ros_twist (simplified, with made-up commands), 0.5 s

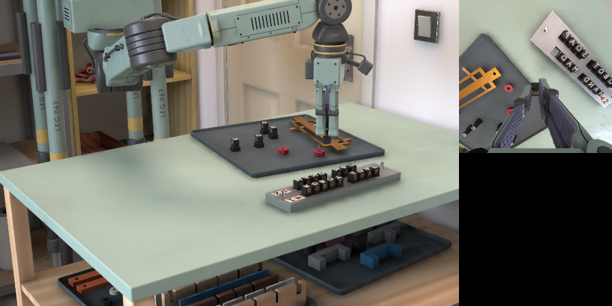R 693 312 98, -1 0 -100, 79 -61 -1, 12. Base. Camera 2009 -460 534, -88 37 -31, 39 92 -2

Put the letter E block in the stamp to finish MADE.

twist: {linear: {x: 0.124, y: 0.041, z: -0.017}, angular: {x: 0.01, y: 0.00, z: 1.37}}
gripper: {position: 0.008}
cmd_vel: {linear: {x: 0.000, y: 0.000}, angular: {z: 0.000}}
